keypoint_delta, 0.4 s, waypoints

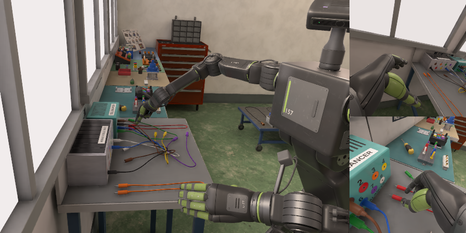R -157 556 1342, -44 89 -9, -20 0 98, 5, tips 15 33 124, 16 61 125, 7 43 74, -10 40 66, -21 39 59. L 99 411 572, -30 53 79, 95 23 21, 96, tips 15 12 123, 21 -106 124, 4 -106 125, -13 -107 122, -28 -104 102. Base. Camera 602, 2 36 93, 100 -6 0

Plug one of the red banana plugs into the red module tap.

R483517497502500504504500494t502522493i503479493m500500498r500501498l500500499 L499501499500499501500500501 B500500500
